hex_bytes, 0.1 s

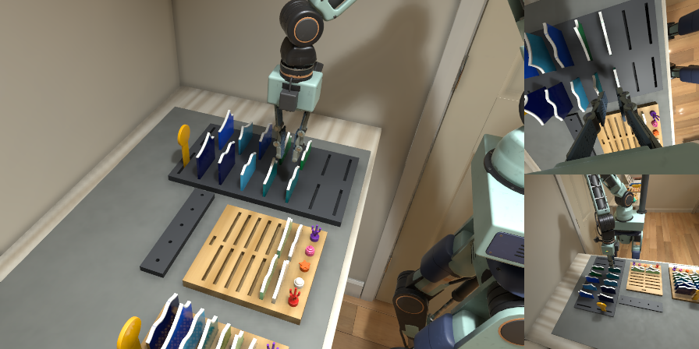R 78 551 729, 0 100 0, 95 0 -33, 22. Base. Camera 688, 2 65 76, 100 -4 0

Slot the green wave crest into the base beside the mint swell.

9147AB7FF800800800D72800800800
